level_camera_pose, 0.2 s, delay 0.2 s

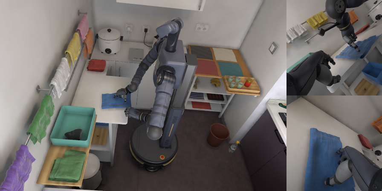R -75 1356 1205, -1 100 0, -91 -1 42, 64, tips 17 -5 124, 15 104 124, 6 44 74, -10 41 66, -21 39 60. L -2 1335 1037, -55 79 27, 70 62 -35, 24, tips 15 -20 125, 15 -74 125, 6 -43 74, -10 -40 66, -21 -39 59. Base. Camera 1370, 7 73 68, 100 -9 0
R481839551499600500409499542064t500500500i500500500m500500500r500500500l500500500 L500834509445579527570562465024t500500500i500500500m500500500r500500500l500500500 B500500500

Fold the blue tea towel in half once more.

R484840550499600500411499546065t501499500i500500501m500500499 L499834509445579527570562465024l500500499
